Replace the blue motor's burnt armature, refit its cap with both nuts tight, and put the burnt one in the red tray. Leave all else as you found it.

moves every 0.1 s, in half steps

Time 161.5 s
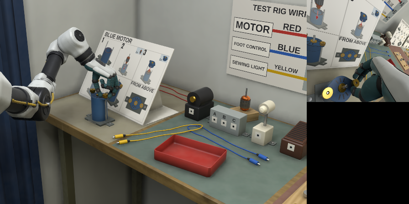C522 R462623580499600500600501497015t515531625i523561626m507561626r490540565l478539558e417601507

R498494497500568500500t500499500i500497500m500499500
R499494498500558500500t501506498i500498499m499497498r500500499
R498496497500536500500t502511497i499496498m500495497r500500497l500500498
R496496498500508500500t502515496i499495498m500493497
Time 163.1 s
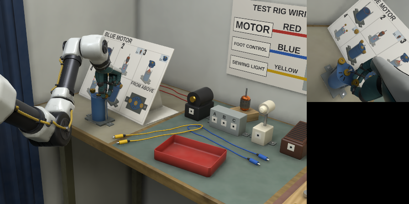C522 R462623579500600499521501598012t516533624i524560625m506559625r490541557l478541552e434615492

R496494498501432502500
R496494498501472502500t498512496r500502499
hold
hold
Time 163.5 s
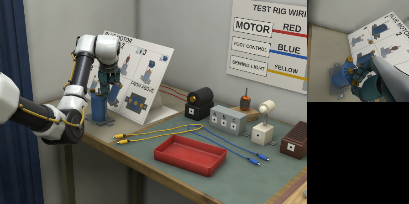C522 R462623579500600500491500600012t515533624i524560625m506560625r490543556l478542551e440613491

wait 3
R497494499
hold
hold
Rt500508498i499497499m500496499
R497494499500506500500t500501500i500499500m500499500
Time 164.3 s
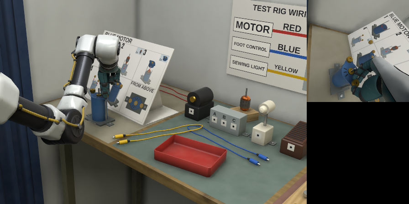C522 R462623579500600500491500600012t515533624i524560625m506560625r490543556l478542551e440613491

R497494499500546500500t500498500i500502500m500502500
R499496498500590500500t500497500i500504500m500504500
R496496498500620500500t500497500
R496496498499626498500m500503500
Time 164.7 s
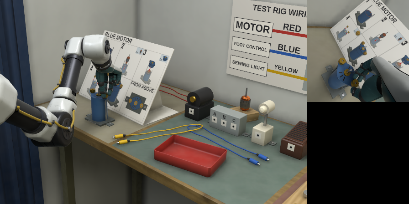C522 R462622579499600500536500593019t515529624i524563625m506563626r490543556l478542551e431616493

R496496498499630498500t500499500i500502500m500502500r500499502l500499502
R499498498499628498500r500497503l500499504
R499498498499626498500r500498506l500499503
R499496498499622498500t500506500i500496500m500494499r500499508l501498507
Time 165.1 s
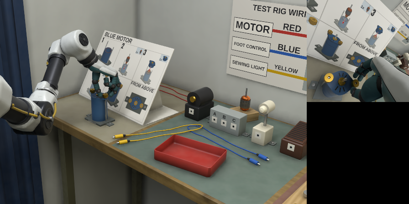C522 R462622580499600500593501536021t515528624i524565625m506565626r490540559l478540555e418609501

R498494497499604498500r500500507
R498494497499584498500i500496500l501499504
R498496497499570498500t501499500i500495500m501500500
R498496497500562500500i500498500
